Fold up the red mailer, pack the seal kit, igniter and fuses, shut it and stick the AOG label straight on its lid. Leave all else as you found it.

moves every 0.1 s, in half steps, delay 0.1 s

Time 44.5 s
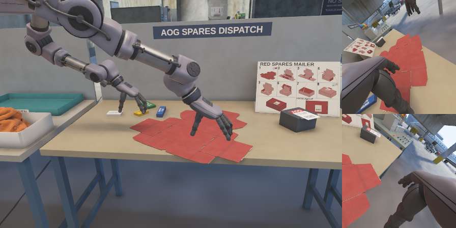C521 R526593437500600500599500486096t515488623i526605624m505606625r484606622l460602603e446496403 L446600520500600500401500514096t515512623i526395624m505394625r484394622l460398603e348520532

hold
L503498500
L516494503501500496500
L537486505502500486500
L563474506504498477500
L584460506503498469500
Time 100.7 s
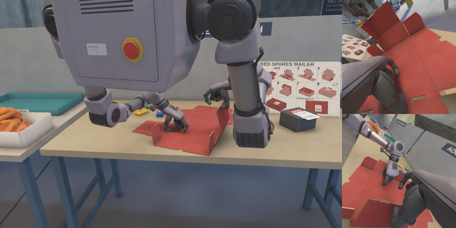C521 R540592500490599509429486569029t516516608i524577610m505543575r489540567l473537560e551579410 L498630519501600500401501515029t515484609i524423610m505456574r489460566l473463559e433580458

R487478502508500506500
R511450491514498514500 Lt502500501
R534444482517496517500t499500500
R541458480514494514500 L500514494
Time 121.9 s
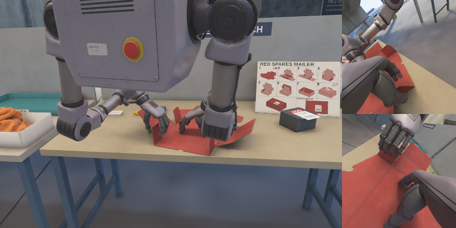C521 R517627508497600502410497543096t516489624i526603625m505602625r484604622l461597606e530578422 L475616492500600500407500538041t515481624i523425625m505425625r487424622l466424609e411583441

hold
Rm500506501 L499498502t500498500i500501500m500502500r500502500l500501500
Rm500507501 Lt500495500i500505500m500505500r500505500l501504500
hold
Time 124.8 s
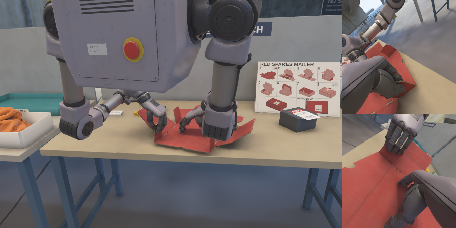C521 R517627508498600502410498544096t515491623i526603625m505606625r484604622l461598605e530578422 L476614495501600502408500538000t515462624i521450624m505449625r489448622l471448610e412583443

Rm500505501 L515484529508498496500i499511495l500505498
L516486534508498496500
L516490537510498495500
Rm500504501 L516496537510498495500l500501500
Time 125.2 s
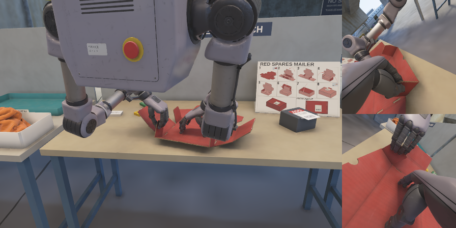C521 R517627508498600502410498545096t514491623i526603625m505606625r484604622l461598605e530578422 L479612500502600506408500538000t516462625i521450624m505449625r489448622l472451609e414582447

L517502536510498495500
Rt499503501 L516506534508498496500
Rm500503502 L514510536508500496500
Rt500504501 L514516533508500496500
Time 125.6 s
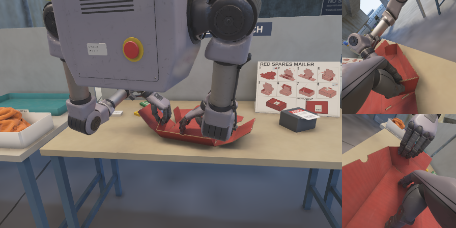C521 R517627508498600502410498545096t514491623i526603625m505605625r484604622l461598605e530578422 L482611507505599511407501538000t516462624i521450624m505448625r489447622l472452609e417582451

L514518530508498496500
Rt500504500m500503501 L509516518507498498500t502471486i499510496l500501500
hold
hold
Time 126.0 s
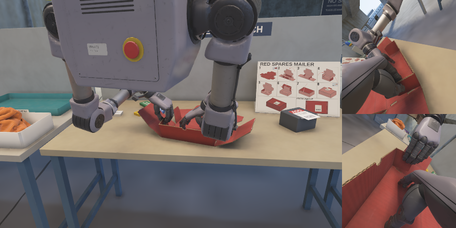C521 R517627508498600502410497544096t515491623i526603625m505605626r484604622l461598605e530578422 L484613513507599515408501538000t515461624i521450624m505448625r489447623l472452609e419581453

Rm500502501 Lr501508496
Rm500501501 L498500499500500500500
hold
Rt500504501m500500501
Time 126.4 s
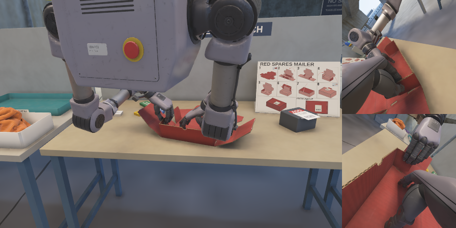C521 R517627508498600502410498544096t515491623i526603625m505606625r484604622l461599605e530578422 L484613513506599515408500539000t515461624i521449625m505448626r489447623l472453609e419581454

hold
Rm500500502 Lt502476489i499509496m500508496r501507497
Rm500500502 Lt501489496i500504498m500503498r500503499
Lt500501500i500499500m500499500r500499500
Ll500499500
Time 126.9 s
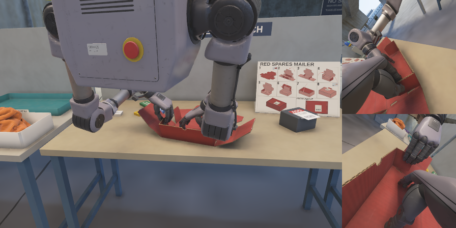C521 R517627509498600502410498544096t515490623i526603625m505605625r484604622l461599605e530578422 L484613513507599515408500538000t515462624i521449625m505447626r489447623l472453609e419581453

Li500499500m500499500r500499500
Rm500499502 Lt500500499i500499500m500499500r500499500l500498500
Lt500502500i500498500m500498500r500497500l499497500
Lt500506500i501493500m500493500r499493500l499494500
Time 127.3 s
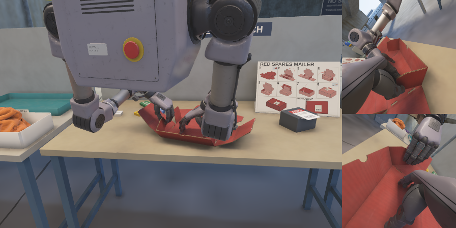C521 R517627509498600502410498544096t515490623i526603625m505605625r484604622l461599605e530578422 L485613513507599515408500538002t515463624i521447625m505446626r489445623l472452609e419581453

L497502497t500509500i501490500m500490499r499490499l497483501
Rm500498503 Lt500510500i501488500m500489499r499489499l496482501
Lt500510500i501488501m500489500r499489499l497487500
Lt500511500i501488500m500489500r499490500l498489500
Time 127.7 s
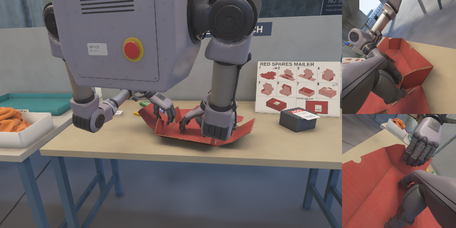C521 R517627509498600502410498544096t515490623i526603625m505605625r484604622l461599605e530578422 L485613513507599515408500538023t515473624i522436625m505435625r488434622l468435610e419581453

Li501491500m500492500r499492500l498491500
Rm500498502 Lt500504500m500495500
Rm500497502
hold
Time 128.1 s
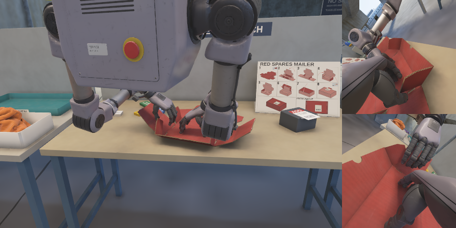C521 R517627509498600502410497544096t515490623i526603625m505605625r484604622l461599605e530578422 L485613513507599515408500538042t515482624i523425625m505425625r487425622l466425610e419581453

L498498499m500499500r500499500l500499500
L505472512497498500500t500503500i500497500m500497500r500497500l499497500
L516440534493498502500
L525430558490500505500t500502500
Rm500497502 L529442571490500505500
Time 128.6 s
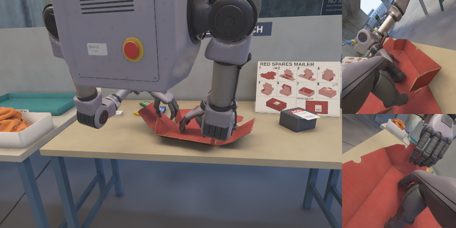C521 R517627509498600502410497544096t515490623i526603625m505605625r484604622l461599605e530578422 L487605518506599513407501537046t515484624i523422625m505422625r486422622l465422610e421580458

L531462584492500504500
L531480590
Rt499505501m500496502 L530492594
L529498593
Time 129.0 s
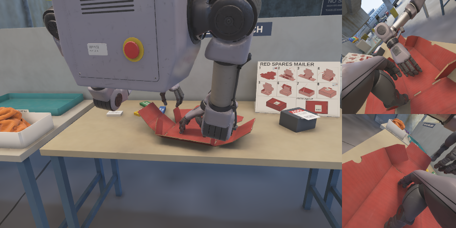C521 R517627509498600502410497544096t515490623i526603625m505604625r484604622l461599605e530578422 L494598536504600507407501538047t515484624i523422625m505422625r486422622l465422610e432570477

L528516581
L527534567
Rm500496502 L518538541
L509526523
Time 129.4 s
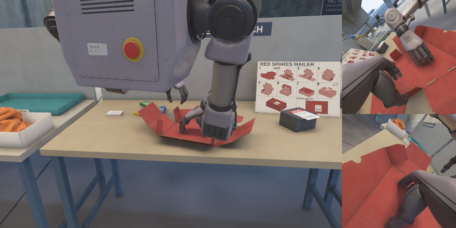C521 R517627509498600502410497544096t515490623i526603625m505604625r484604622l461599605e530578422 L500602552504600507407501538047t515484624i523422625m505422625r486422622l465422610e440558490

hold
L497506500
hold
hold
Rm500495502 L498502499
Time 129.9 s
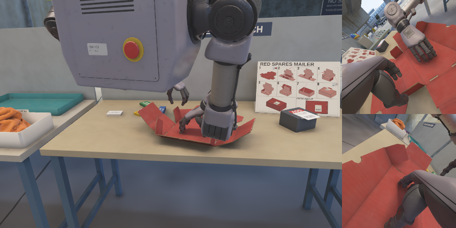C521 R517627509498600502410497544096t515490623i526603625m505604625r484604622l461599605e530578422 L501604554504600508407500537047t515484624i523422625m505422625r486422622l465422610e442554493

hold
hold
hold
hold
hold
hold
hold
hold
hold
hold
hold
Rm500494503
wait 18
Rm500493502
hold
hold
Rt499506501m500493503
hold
hold
hold
hold
Rt499506502
hold
hold
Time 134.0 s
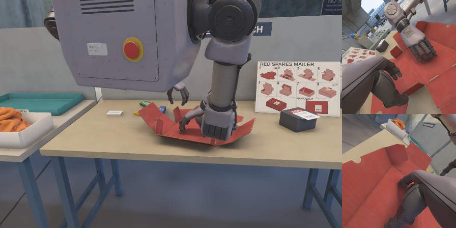C521 R517627509498600502410497544096t515489623i526603625m505604625r484604622l461599605e530578422 L501604554504600508407500537047t515484624i523422625m505422625r486422622l465422610e442554493

Rt498505501
L498508499501500498500t500496500i500503500m500503500r500503500l500501500
L499520504505500497500t500495500i500505500m500505500r500505500l501503500
L500532506508502496500t500495500
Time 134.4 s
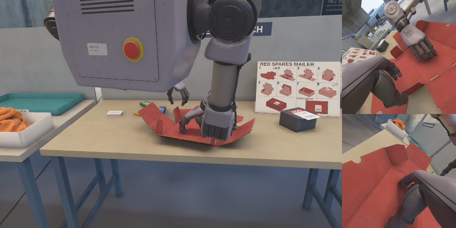C521 R517627509498600502410497544096t515490623i526603625m505604625r484604622l461599605e530578422 L501605555505599509407501537044t515482624i523423625m505423625r487423622l465422610e442555493

Rt499505501 L500536503511502496500t500496500i500504500m500505500r500505500l501503500
L503534500510500498500t500501500i500499500m500500501l501504500
L508532494504500498500t500495499i500502500m500501500l501504500
L512526492t500501500i500500501m500501500l500499500
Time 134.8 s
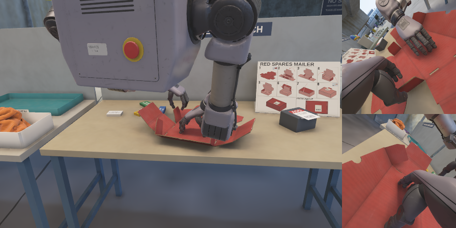C521 R517627509498600502410497544096t515490623i526603625m505604625r484604622l461599605e530578422 L502612556507599515408500538036t515478624i523427625m505427626r487429622l467428610e442556491

Lt500499500i500500501l500501500
Lt500492499i500504499m500504499l500501500
Lt500500501i500503499m500501500r500501500l500500499
L497502497t500498501i499506500m500504500r500504500l500502500
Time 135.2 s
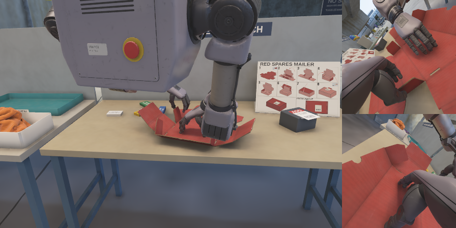C521 R517627509498600502410497544096t515490623i526603625m505604625r484604622l461599605e530578422 L503614555507599515408501538028t515473624i523430625m505431625r487429622l467428610e442556491

Lt500498501i500503501m500504501r500505500l501505500
Rm500493502 Lt500495500i500504500m500505500r500505500l501505500
Lt500494500i499506500m500505500r500505500l501505500
Lt500495500i499506500m500506500r500505500l501505500
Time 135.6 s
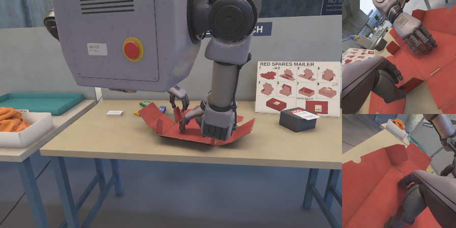C521 R517627509498600502410497544096t515490623i526603625m505604625r484604622l461599605e530578422 L503614555507599515408501538021t515471625i522435625m505436625r488435622l468433609e442556491

Lt500495500i500505500m500505500r500505500l501505500
Lt500494500i499506500m500506500r500505500l501505500
Lt500494500i499506500m500506500r500505500l501505500
Lt500494500i499506500m500506500r500505500l501505500
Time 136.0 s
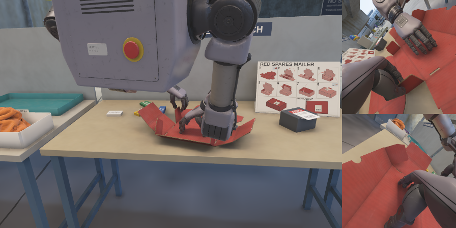C521 R517627509498600502410497544096t515490623i526603625m505604625r484604622l461599605e530578422 L503614555507599515408501538009t515466625i521441626m505442626r488441622l469438609e442556491

Lt500494500i499507500m500506500r500505500l501506500
Lt500494499m500505499r500505500l501506500
Lt501492497i500504498m500502499r501507500l501507500
Lt502483493i499507496m500504497l501506500
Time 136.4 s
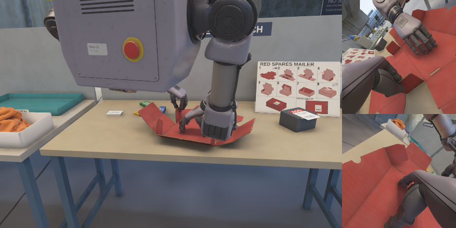C521 R517627509498600502410497544096t515490623i526603625m505604625r484604622l461599605e530578422 L503614555507599515408501538000t515462625i521447626m505447626r489447622l470445610e442556491

L500502497503500500500t503476489i499511494m500506496
L497498495508500496500t503478490
L495494488514500493500i499513495m500509496r500501500l500501500
L491492482519500490500t503480492
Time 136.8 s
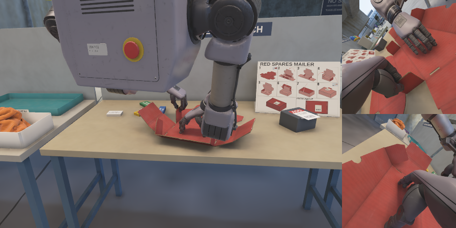C521 R517627509498600502410497544096t515490623i526603625m505604625r484604622l461599605e530578422 L502613554509597521408501538000t515459624i521446625m505445626r489452622l471450610e441560488

L491492479525500489500
Rm500493503 L488492477526500488500
L486492473529500488500
L485494471526500488500
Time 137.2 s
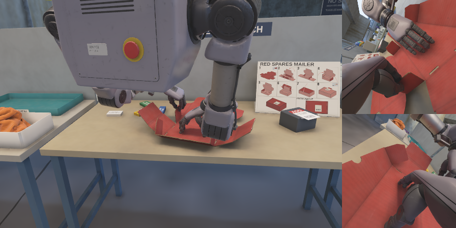C521 R517627509498600502410497544096t515490623i526603625m505604625r484604622l461599605e530578422 L501611551517591539408501539000t515459624i521447626m505446626r489452622l471451610e434571476

L486496470522500490500
L486498470514500493500
L486498470
L485502469
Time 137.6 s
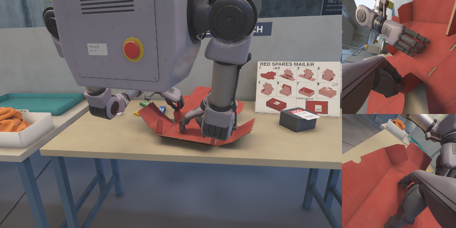C521 R517627509498600502410497544096t515490623i526603625m505604625r484604622l461599605e530578422 L499610547522584549408502539000t515459624i521447626m505446626r489452622l471451610e430575468

L483504467
L483508464
L483512462t503478490
L481518460
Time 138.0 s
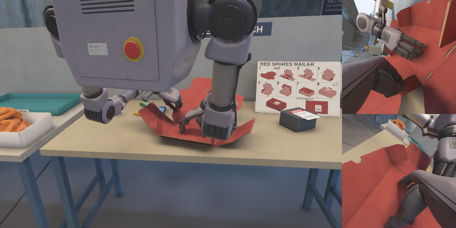C521 R517627509498600502410497543096t515490623i526603625m505604625r484604622l461599605e530578422 L497608542523583551408502539000t515460625i521448625m505447625r489453620l471451610e426578462

L480522462
L483524470
Lt503476490m500505497
hold
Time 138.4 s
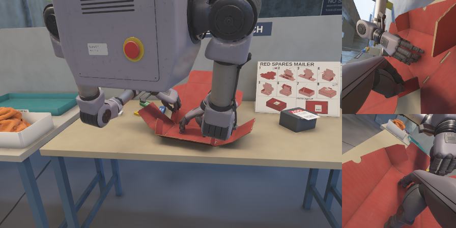C521 R517627509498600502410497543096t515490623i526603625m505604625r484604622l461599605e530578422 L496608539524583551408502539000t515462625i521449625m505448625r489454620l471451610e424580459

hold
Rm500493502 L485530477
L479534466
L476542461
L479548463
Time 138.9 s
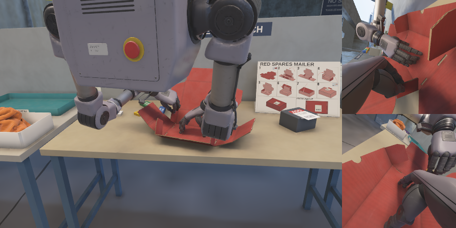C521 R517627509498600502410497543096t516490623i526603625m505604625r484604622l461599605e530577422 L494609535524582552408502540000t515463625i521450625m505449624r489455618l471451610e421581455

L479552466t503474489
Rt498505501 L482552472
L487550478t504476490m500505498r499492505
Rm500494503 L490548484
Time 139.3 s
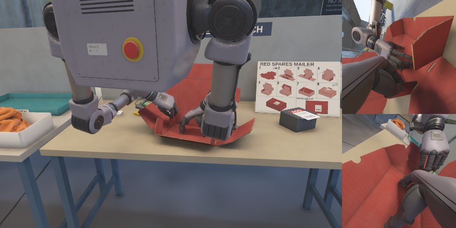C521 R516627509498600502410497544096t515490623i526603625m505603625r484604622l461599605e530577422 L491613530523583551408502539000t514460624i521448625m505447625r490463615l471451610e419582451

L492540491
hold
hold
hold
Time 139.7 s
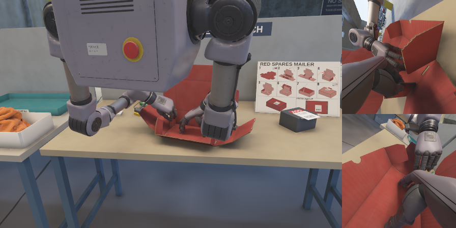C521 R516627509498600502410497544096t515490623i526603625m505603625r484604622l461599605e530578422 L490616528524583550408503539000t514459624i521447626m505447625r490466613l471451610e418582449

R502510488t499506501r500499500
R503490487t500508502i500498500m500495501r500498500l500498501 L500524503
R509464487495500496500t501504501i500495500m500496499r500495500
R518440489500502500500t501502500i499494500r501494500l501497501
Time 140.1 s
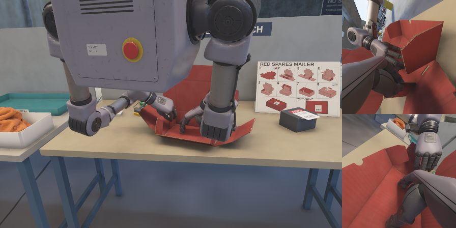C521 R517625507499600500410499544090t514496624i526601625m505599627r484602622l461598605e530578421 L490616528524583550408503539000t514459624i521447626m505446625r490466613l471451610e418582449

R521432484503502500500t501504500i499493500m500497499r501492500l501495502
R521434476505502497500i499492500m500493500r501491500 L500524503
R516440466508500496500t500505500i500495500m500490500r500495500l501496502
R512442461510500495500t500505500i500495500m500495500r500495500l501498501
